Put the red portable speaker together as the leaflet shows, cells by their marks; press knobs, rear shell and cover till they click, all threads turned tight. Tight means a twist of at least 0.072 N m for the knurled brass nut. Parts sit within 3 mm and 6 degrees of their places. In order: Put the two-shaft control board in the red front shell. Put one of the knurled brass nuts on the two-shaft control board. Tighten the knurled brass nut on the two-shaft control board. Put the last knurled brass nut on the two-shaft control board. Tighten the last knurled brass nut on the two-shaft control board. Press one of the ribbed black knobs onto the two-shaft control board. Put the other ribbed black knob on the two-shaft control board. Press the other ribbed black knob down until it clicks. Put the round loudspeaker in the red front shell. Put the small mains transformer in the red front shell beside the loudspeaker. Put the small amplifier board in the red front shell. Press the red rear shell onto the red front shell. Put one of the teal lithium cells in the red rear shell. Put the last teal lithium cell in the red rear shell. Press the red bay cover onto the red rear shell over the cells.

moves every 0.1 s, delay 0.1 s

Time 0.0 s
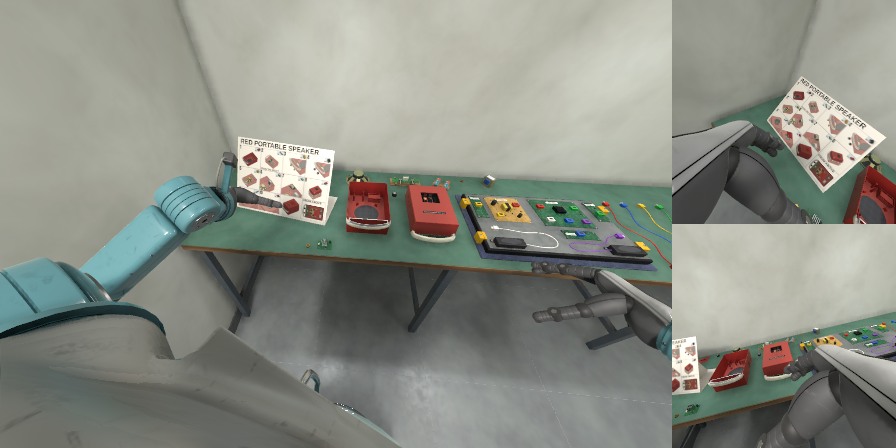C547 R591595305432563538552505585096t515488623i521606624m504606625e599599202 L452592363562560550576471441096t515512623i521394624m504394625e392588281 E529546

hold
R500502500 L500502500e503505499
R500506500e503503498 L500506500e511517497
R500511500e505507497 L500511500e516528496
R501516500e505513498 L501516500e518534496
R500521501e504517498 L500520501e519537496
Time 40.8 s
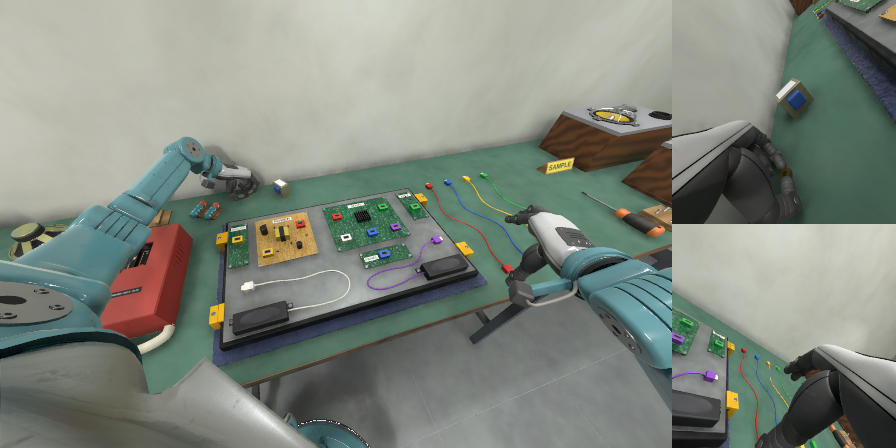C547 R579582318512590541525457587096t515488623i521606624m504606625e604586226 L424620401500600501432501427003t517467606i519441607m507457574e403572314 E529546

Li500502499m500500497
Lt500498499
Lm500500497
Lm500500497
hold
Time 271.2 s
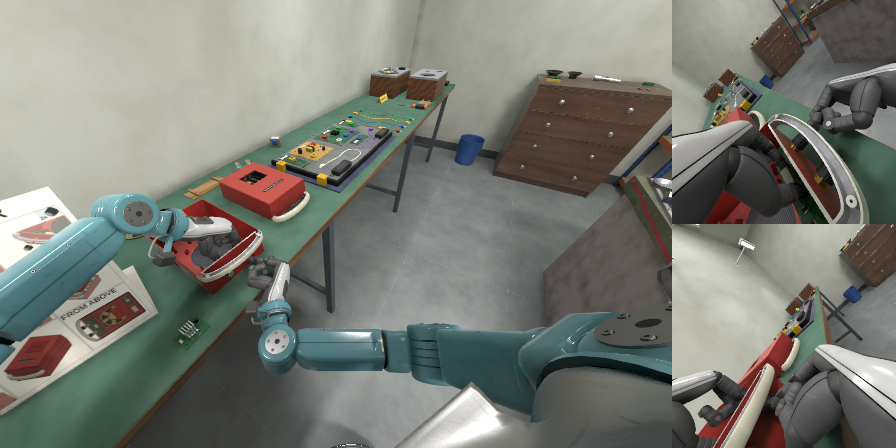C543 R447609341418499557557507582000t521544580i518544623m506544575e542609291 L431608344498600502438501422009t515470623i515436624m506455562e399563257 E471543

R488503509i496525505
R491503508i496525505
R493503507i496526504
R495504507
R498504507i496523504
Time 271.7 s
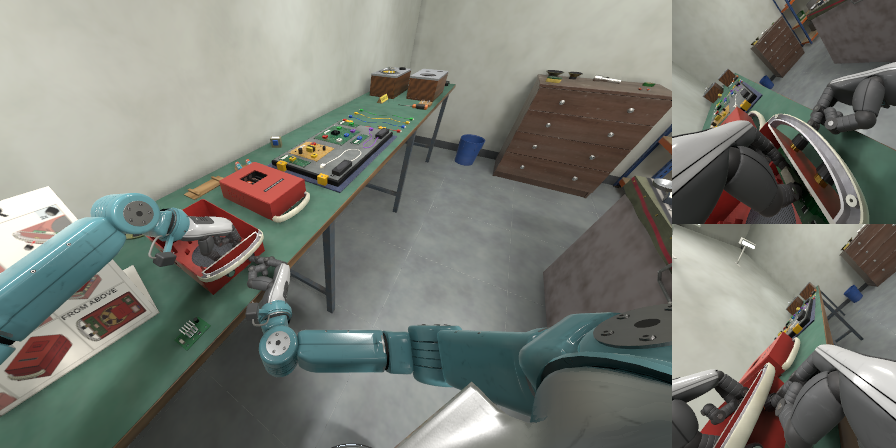C543 R448609339417499556556507582000t521544580i517549625m506544575e543609290 L431608344499600502437501422009t515470623i515436624m506455562e400563257 E471543

R501505506i496523503
R501504504i496519502
R502502502
R504502500i499503500
R503502500i502487498 L504522496
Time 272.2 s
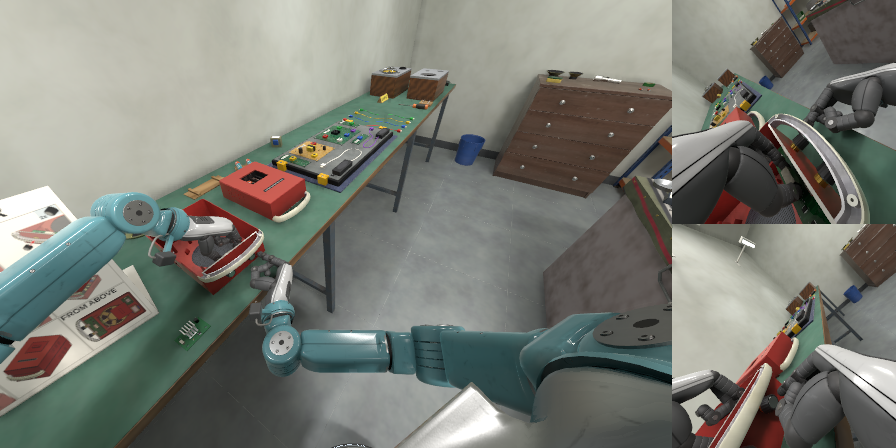C543 R449610340417500556556507582000t521544580i514570629m506544575e544609290 L432608343499600501437501422009t515470623i515436624m506455562e400563256 E471543

Ri502484498
Ri502487498
Ri501491498
hold
hold
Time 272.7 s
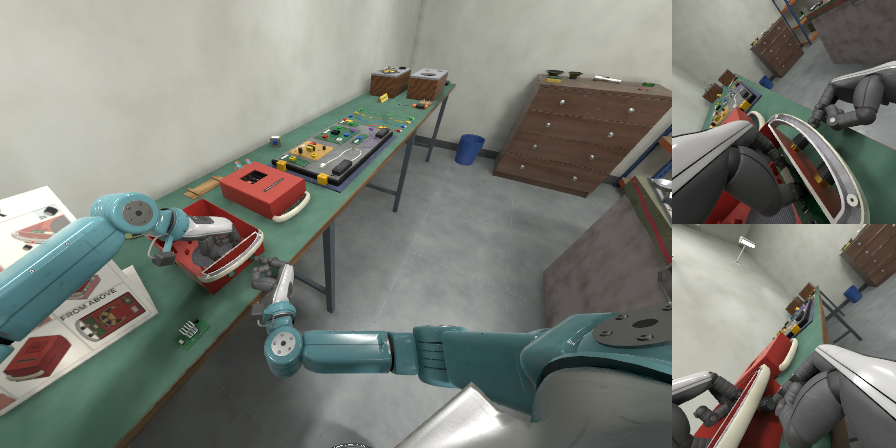C543 R450610339417500556556507582000t521544580i517550625m506544575e545609289 L432608343499600501437501422009t515470623i515436624m506455562e400563256 E471543

hold
R500501501
hold
R500502501
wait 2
R500502503
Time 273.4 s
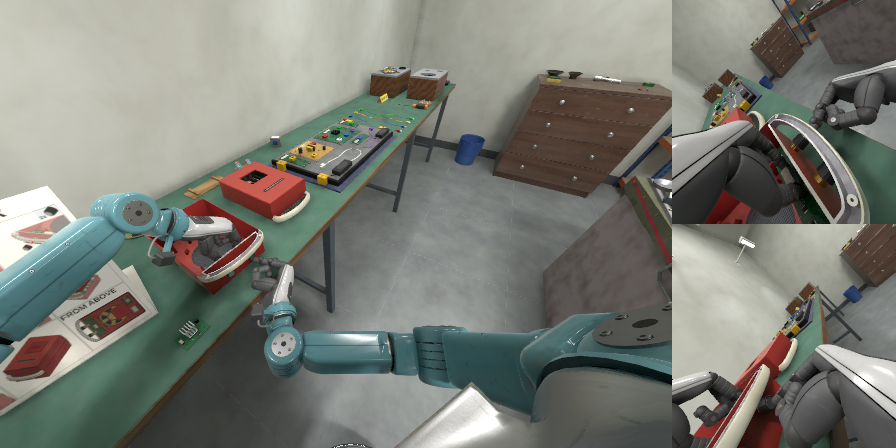C543 R450610339417500556556507582000t521544580i517548625m506544575e545609289 L432608343499600501437501422009t515470623i515436624m506455562e400563256 E471543

R500502505500499500500
R500502506500498500500
R500502506
R498502505
R497502505
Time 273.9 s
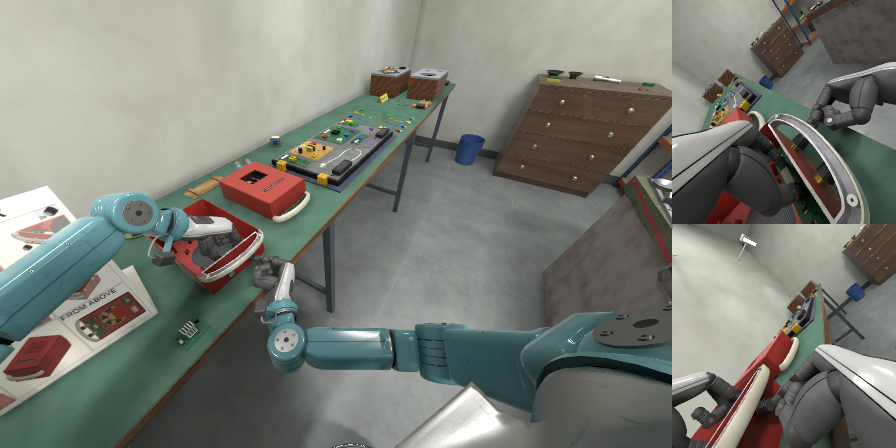C543 R450611341416500555555507583000t521544580i517548625m506544575e546609290 L432608343499600501437501422009t515470623i515436624m506455562e400563256 E471543

R495502505
R495501504i500498500
R492501505
R491501506i500501500
R490501506e492497506
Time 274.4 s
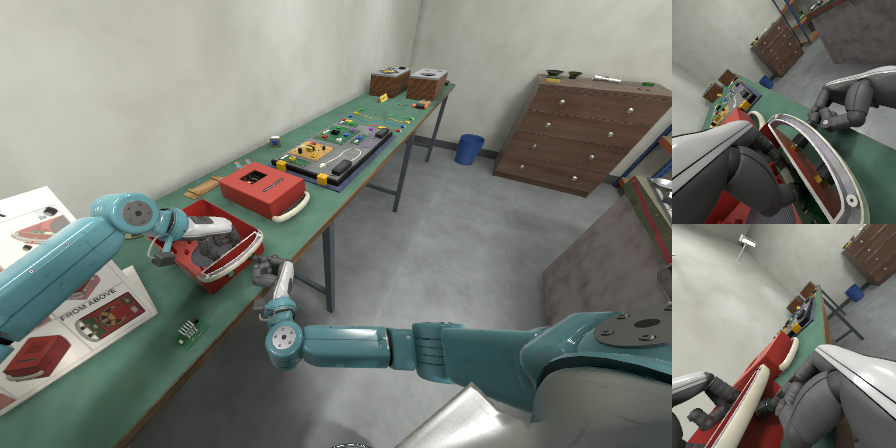C543 R449611342417500556556507583000t521544580i518544623m506544575e544609291 L431608343499600502437501422009t515470623i515436624m506455562e400563256 E471543

R488500505i500502501
R488500505
hold
Ri499504501
Ri499505502
hold
R487500505
R486500506i499506502
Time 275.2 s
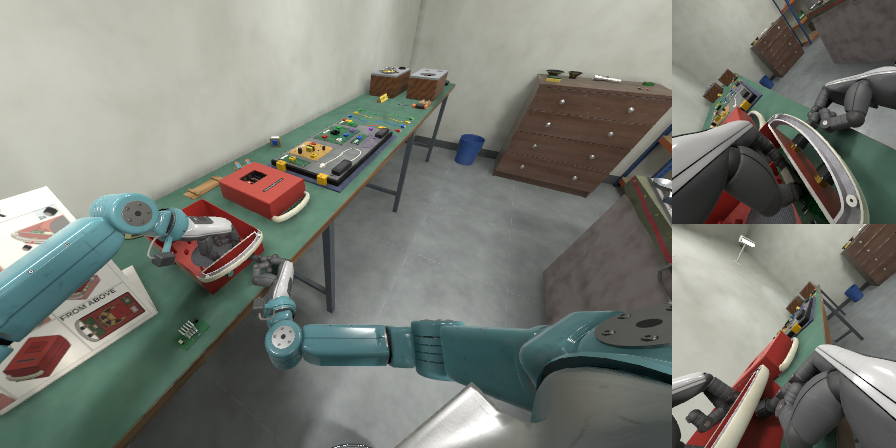C543 R449611343417500556556507583000t521543580i518544623m506544575e544608292 L431608343499600502437501422009t515470623i515436624m506455562e400563256 E471543

R485500507
Ri498507502
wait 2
Ri498508503
Ri498509503
Ri498510503
R484500506i497513504
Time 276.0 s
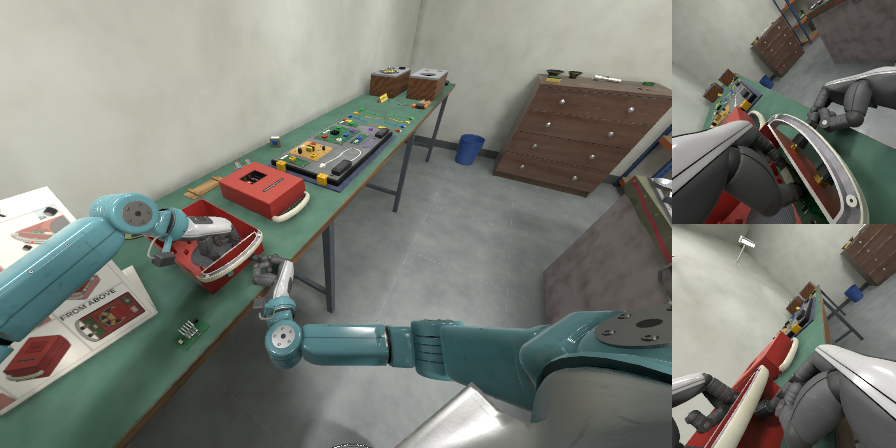C543 R449611343417500556556507583000t521544580i518543623m506544575e544608292 L431608343499600502437501422009t515470623i515436624m506455562e399563256 E471543

hold
R484500507
R483500508i497514504
R482500508i497515504
R482500508
R482500509
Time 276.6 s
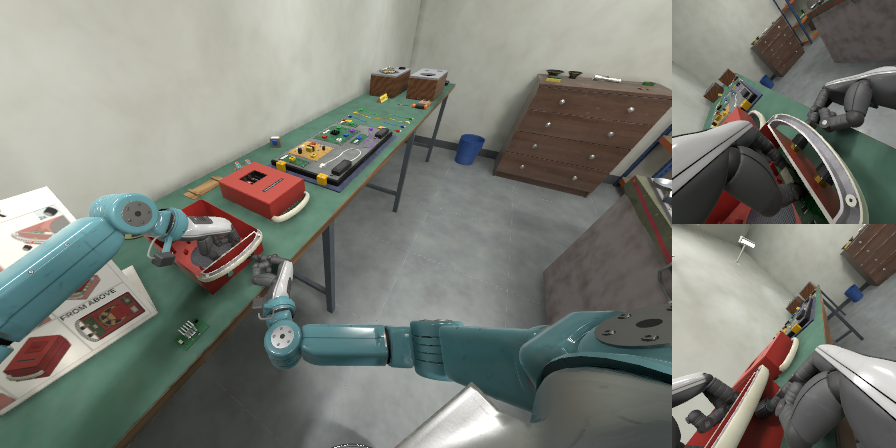C543 R449611343417499556556507583000t521544580i518545623m506544575e543608292 L431608344498600502438501422009t515470623i515436624m506455562e399563256 E471543

Ri497516504
Ri497517504
L506523495
Ri497518504
hold
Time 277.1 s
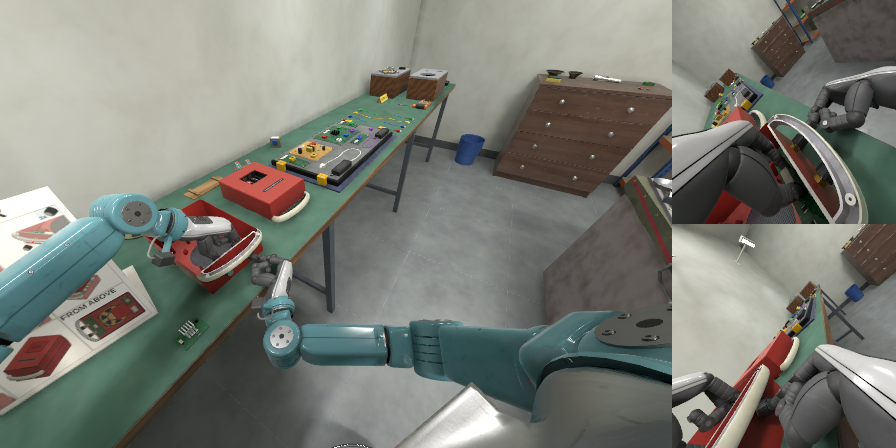C543 R448611343417499556556507583000t521544580i518546624m506544575e543608292 L431608344499600502438501422009t515469623i515436624m506455562e399563256 E471543

hold
R483501509
R483501510i497518504
L507523495
Ri496519504
L507523495
hold
Ri496520504
hold
hold
Ri496520504
hold
Ri496521504
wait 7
Ri496520504
hold
hold
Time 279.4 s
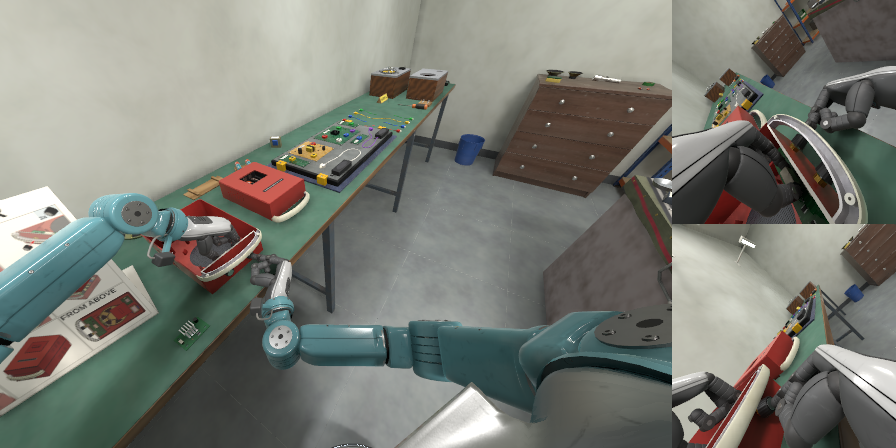C543 R448611343417499556556507583000t521544580i517548624m506544575e543608292 L430608344498600502438501422009t514469623i515436624m506455562e399563257 E471543

Ri497518503
Ri497517503
hold
Ri496519504
Ri496520504
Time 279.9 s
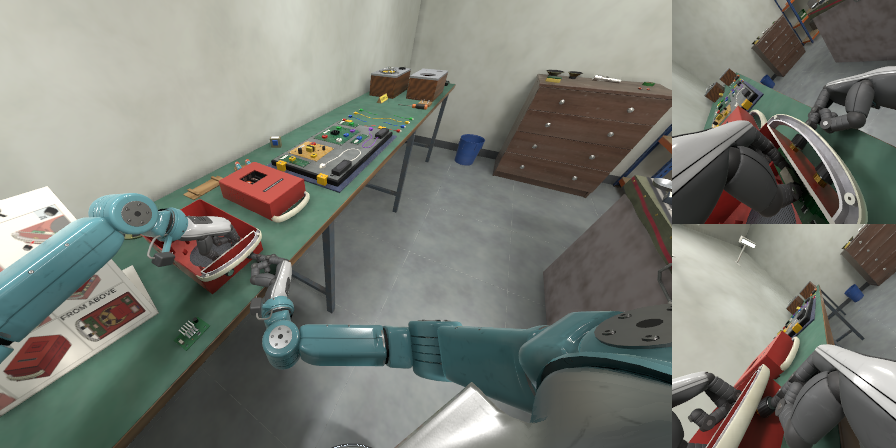C543 R448611343417499556556507583000t521544580i517547624m506544575e543608292 L430608344498600502438501422009t514469623i515435624m506455562e399563257 E471543

hold
hold
Ri497518503
hold
hold
Ri497519504
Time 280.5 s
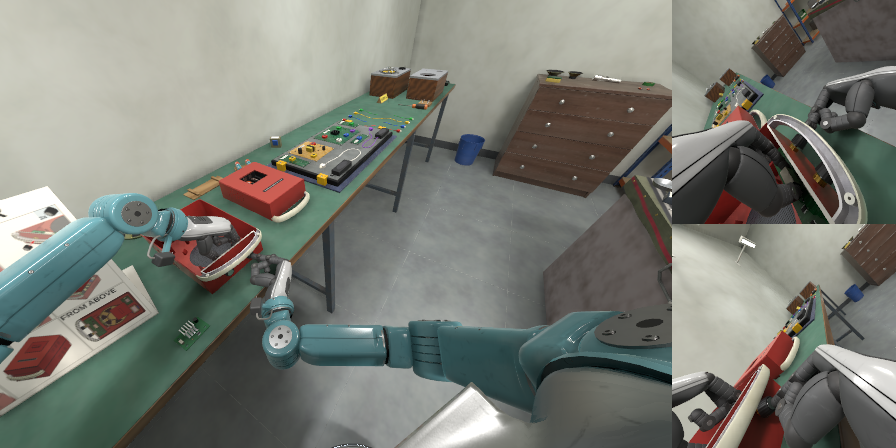C543 R448611343417499556556507583000t521544580i517548624m506544575e543608292 L430608344498600502438501421009t514469623i515435624m506455562e399563256 E471543

Ri496520504
Ri496519504
hold
Ri497517503
hold
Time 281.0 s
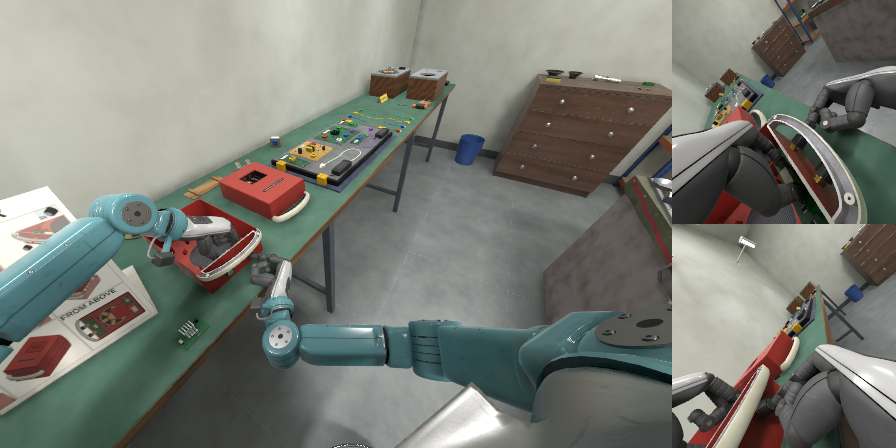C543 R448611343417499556556507583000t521544580i517548624m506544575e543608292 L430608344498600502438501421009t514469623i515435624m506455562e399563256 E471543

Ri497518504
hold
R486501506
R488501505
R491501505
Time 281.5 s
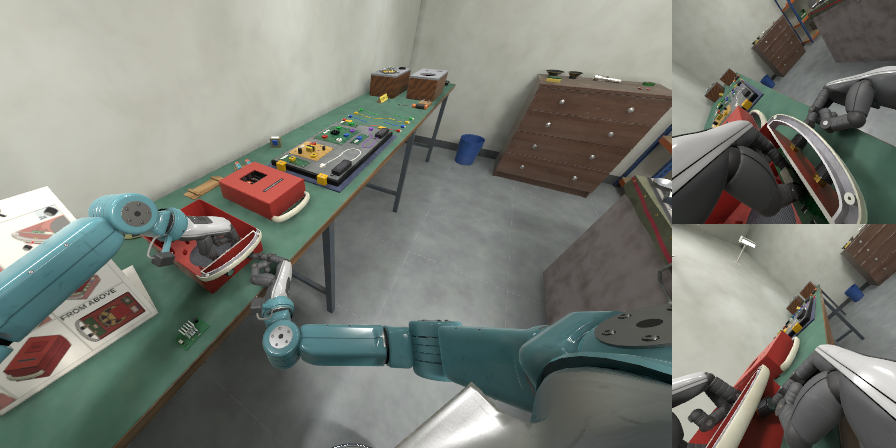C543 R448611343417499556556507583000t521544580i517549624m506544575e543608292 L430608344499600502438501422009t514469623i515435624m506455562e399563256 E471543

R495501504
R497501503
R500502502i497515503
R501501499499498500500i498508501
R502500497i501495499
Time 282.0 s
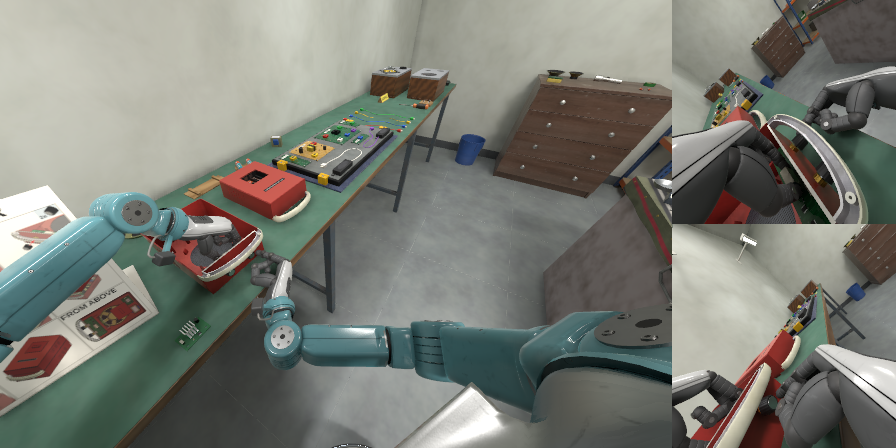C543 R449610342416500555555507583000t521544580i514566628m506544575e545608291 L432608343499600502438501422009t515469623i515435624m506455562e400563256 E471543

R501500497i502488498 L506522495
R500500498500499499500i502488498
Ri501490498
Ri501494498
hold
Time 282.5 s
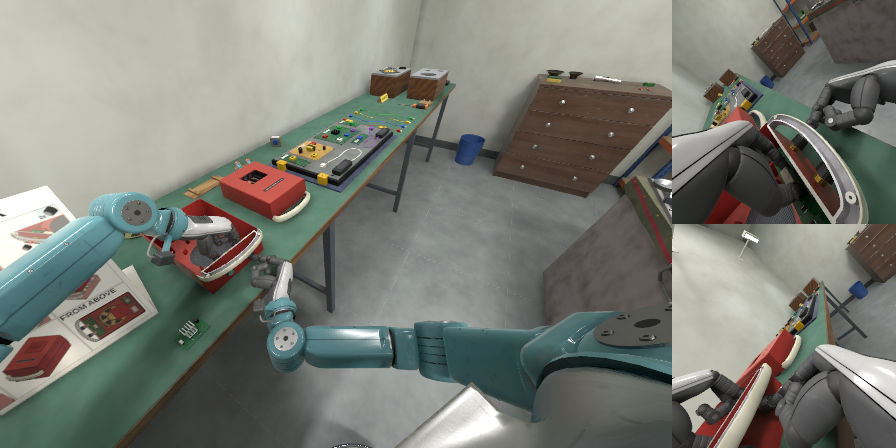C543 R449610340415501553553507585000t521544580i517551625m506544575e546609291 L431608343499600502438501422009t515469623i515436624m506455562e400563256 E471543

hold
Ri500498500
R499501502i500498499
R497501503i500498500
R496501503i500500501
R496501504i500499500
R495501504i500502501
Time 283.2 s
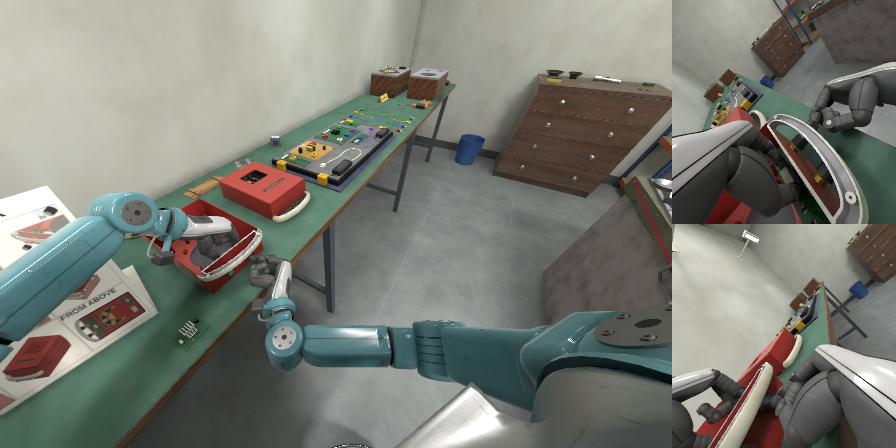C543 R448610341415501553553507585000t521544580i517546624m506544575e545608291 L431608343499600502438501422009t515469623i515436624m506455562e400563256 E471543

R493501505
R492501506499499501500
R491501506i499505502
R490501506
Ri498507503
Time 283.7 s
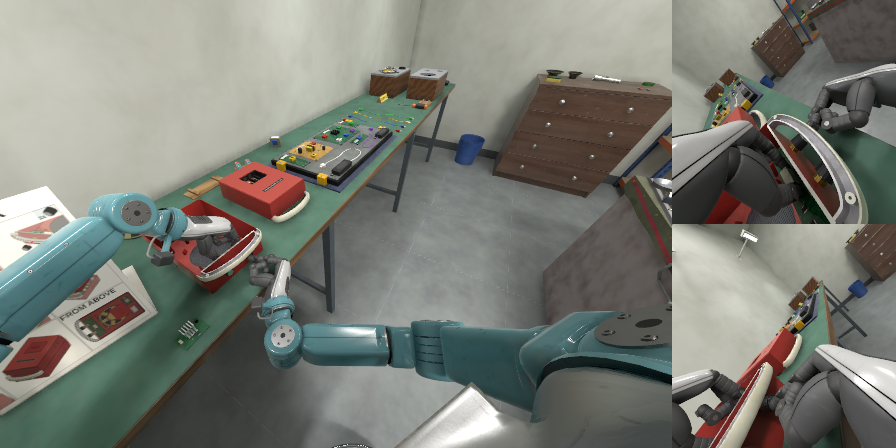C543 R447610342415500553553508585000t521544580i518542622m506544575e544608292 L431608344499600502438501422009t514469623i515436624m506455562e400563256 E471543

R489500505i498508503
Ri498509503
hold
R490501505i498510503
R492501504
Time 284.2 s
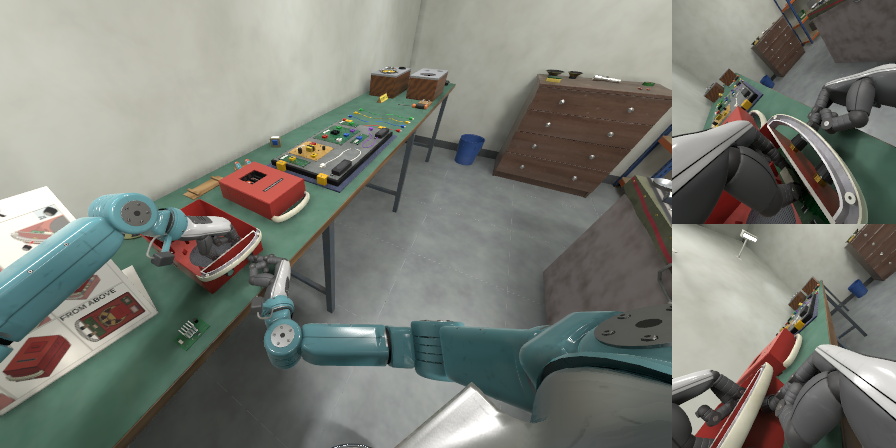C543 R447610342415500553553508585000t521543580i518542623m506544575e544608292 L431608344499600502438501422009t514469623i515435624m506455562e400563256 E471543

R495501503500500499500i498510503
R498501502i498511504
R501501501i498511504
R502502501i497513504e503499503
R502502501i498511503
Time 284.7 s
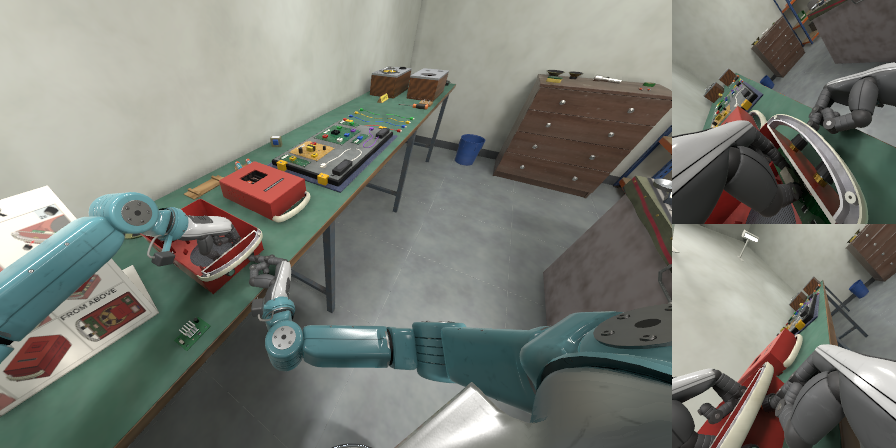C543 R448610341415500553553507585000t521544580i517547624m506544575e545609291 L431608344499600502438501422009t515469623i515435624m506455562e400563256 E471543

R500501502i498508502
R499501503i499501500
R498501504i501493498
R497501504i501492498
R496501504
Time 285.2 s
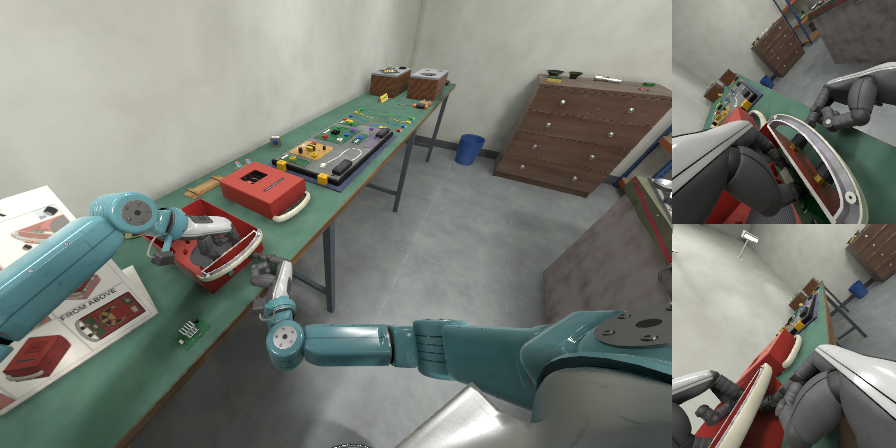C543 R449610341415500553553507584000t521544580i516555626m506544575e546608292 L431608343499600502438501422009t515469623i515436624m506455562e400563256 E471543

R495501505i500498499
R493501505i500498499
R490501506
R489500505i500499500
R488500505i500499500
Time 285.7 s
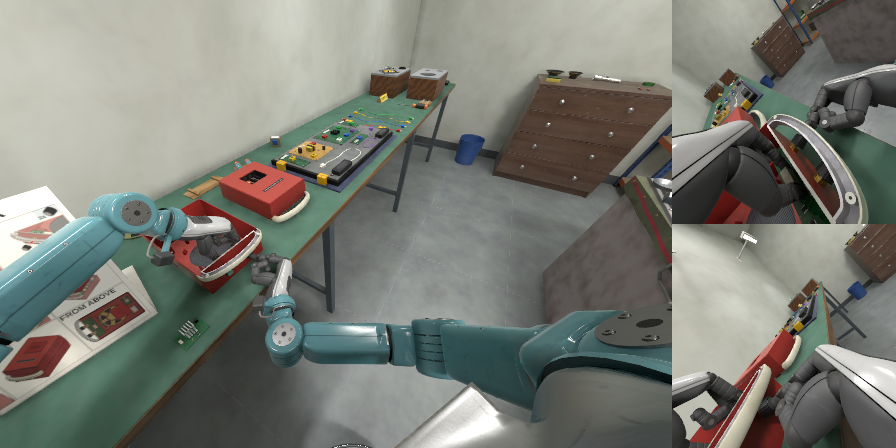C543 R448610343416500554554507584000t521544580i518545624m506544575e544608292 L431608343499600502438501422009t514469623i515436624m506455562e400563256 E471543

R487500505i500501500
Ri500502501
hold
Ri500502501
R487499503i499503501
R489499502i499504501
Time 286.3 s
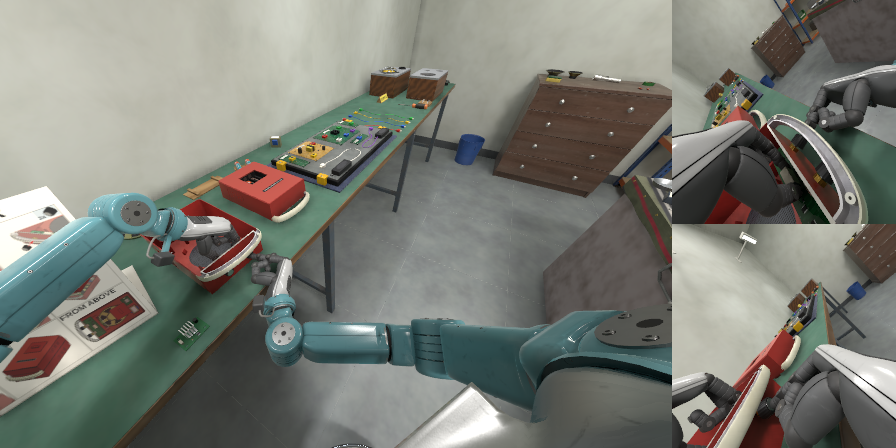C543 R448610343416500554554507584000t521544580i518544623m506544575e544608292 L430608344499600502438501422009t514469623i515436624m506455562e400563256 E471543

R491499501i499504501
R495500500i499504501
R499500498500499500500i499503501
R500500497501503500500i499503501
R501501497503509500500i499504501
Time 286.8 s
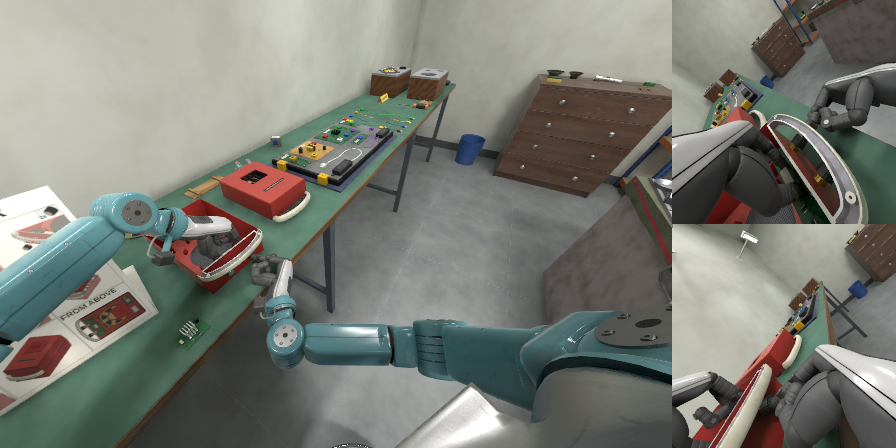C543 R449610341416500554554507584000t521544580i517547624m506544575e546608292 L431608343499600502438501422009t515469623i515435624m506455562e400563256 E471543

R500503498505513500500i499502501
R498503499506515501500i500501500
R498502499505515501500
R498502500504512501500
R499502501502507500500e486496498
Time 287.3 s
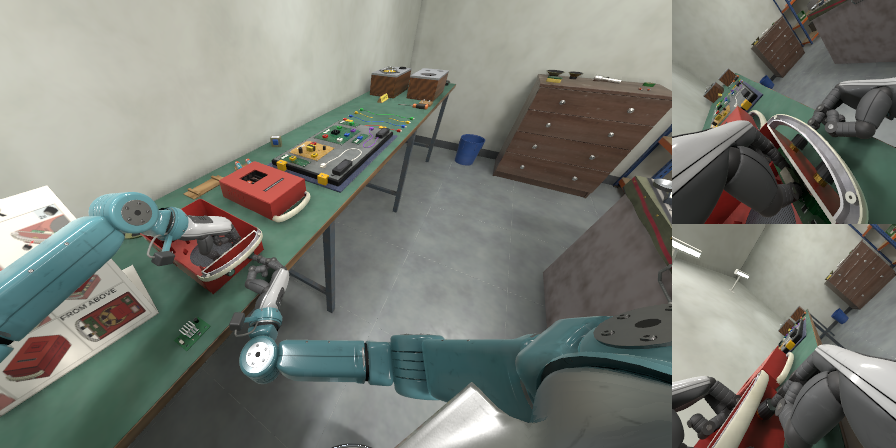C543 R449610341432492573573500568000t521544580i517548624m506544575e532608284 L431608343499600502438501422009t515469623i515435624m506455562e400563256 E471543

hold
hold
hold
R499501502
R498501502
R497501503
